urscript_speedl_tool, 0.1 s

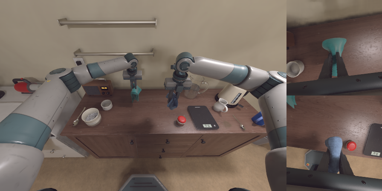R 178 447 402, -1 100 0, 100 1 1, 24. L -74 497 608, 0 97 25, 100 0 0, 12. Base. Head 0 44. Camera 787, 0 70 72, 100 0 0

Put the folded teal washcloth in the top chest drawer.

speedl(in_tool([0.000, 0.000, 0.000, 0.00, 0.00, 0.00]), a=5) # right
rq_move(210) # right
speedl(in_tool([-0.097, -0.054, -0.111, 0.00, 0.00, 0.00]), a=5) # left
rq_move(239) # left
set_base([0.000, 0.000, 0.00])
set_head([0.00, 0.00])
